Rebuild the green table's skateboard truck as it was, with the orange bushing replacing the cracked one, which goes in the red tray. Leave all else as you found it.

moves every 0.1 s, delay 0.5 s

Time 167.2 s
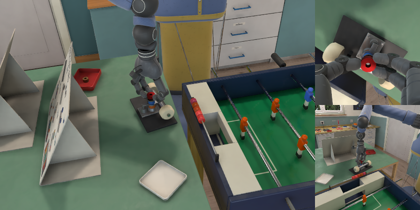C539 R479683490500600500441500581021t500477658i515520660m485520659e393561547

R500499501500549500500
R500500501500549500500e497512499
R501500501500549500500
R501499501500549500500e498510499
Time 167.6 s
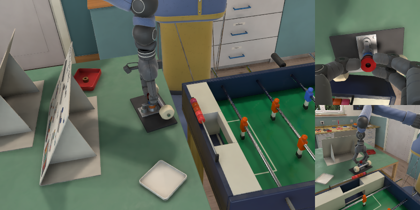C539 R479683490500600500499500600021t500477658i515520660m485520659e391566547

R501499501500549500500
R501499502500549500500
R501499502500549499500e499505500
R502500501500548499500e501492501
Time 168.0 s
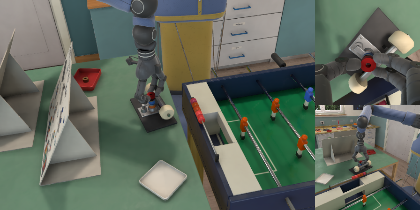C539 R478683490500600500567500575021t500477658i515520660m485520660e390570547

R502499501500546500500
R502499501500546500500e500504499
R501500501500548499500
R501499501500547499500e497510500
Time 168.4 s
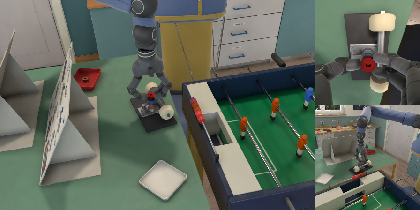C539 R478683491500600500599500510021t500477658i515520660m485520660e389573547

R501499501501545500500e501495500
R501499501500546500500e503491500
R502499501500548500500
R502499501500543499500e500500500
